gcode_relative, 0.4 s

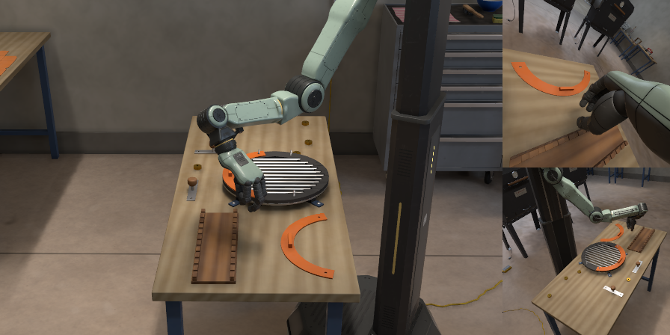R 227 538 124, 2 -2 -100, -95 30 -2, 22, tips 19 36 149, 31 76 150, 9 76 150, -13 49 80. Base. Camera -556 2137 1140, 39 -80 -45, -90 -43 0

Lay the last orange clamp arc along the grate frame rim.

G91 G1 X-44.1 Y-7.8 Z-0.6 A0.4 B0.5 C16.5 S21.8
